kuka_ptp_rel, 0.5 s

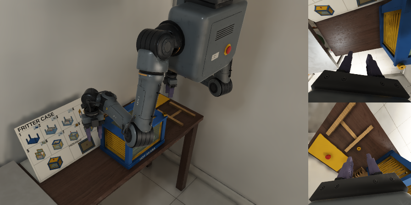R joints -16 -4 15 106 -23 -90 -51, 327 -296 211, 0 0 -100, -84 54 0, 42. L joints -11 18 -15 106 55 -106 118, 308 317 244, -15 6 -99, -41 -91 0, 42. Torso joints 775. Base. Camera -546 985 1195, 50 -65 -57, -76 -65 7

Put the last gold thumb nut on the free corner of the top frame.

R: PTP_REL {A1 8.28, A2 13.28, A3 -15.61, A4 -26.89, A5 -3.22, A6 20.35, A7 -7.97}
